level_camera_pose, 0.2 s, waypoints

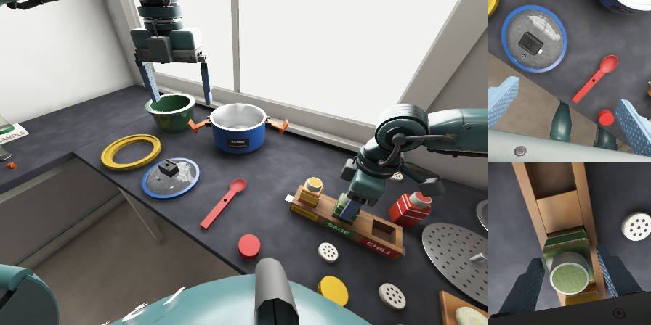R 249 363 252, 0 100 0, -53 0 -85, 60. L -137 161 391, 0 100 0, 99 0 -12, 110. Base. Camera 441, 0 67 74, 100 0 0
R562591313500600500447500415060 L466540348500600500599500488110 B500500500

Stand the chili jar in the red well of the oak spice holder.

R569576313500600500447500415060
